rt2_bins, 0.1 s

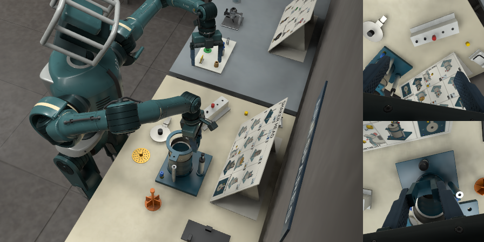R 452 21 1086, 18 0 -98, 2 -100 0, 41. L 361 355 1166, 15 -21 -97, 83 56 0, 100. Base. Camera 680 -784 2294, -21 57 -79, 92 38 3

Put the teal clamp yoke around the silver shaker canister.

0 128 128 128 128 128 128 183 128 128 128 128 128 128 23 128 128 128
